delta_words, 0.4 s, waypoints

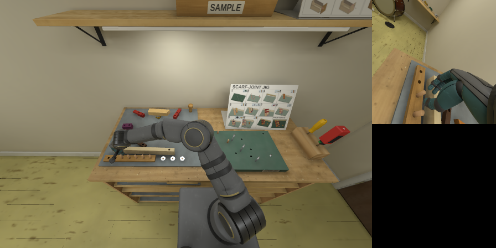R -349 601 324, 1 100 0, -86 1 50, 18, tips 13 24 104, 20 54 105, 5 55 105. Base. Head 0 49. Camera 1543, 0 75 66, 100 0 0

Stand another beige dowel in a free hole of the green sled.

R left 10 down 32 near 2 tipleft 1 close 1t500500500i500500500m500500500 B500500500
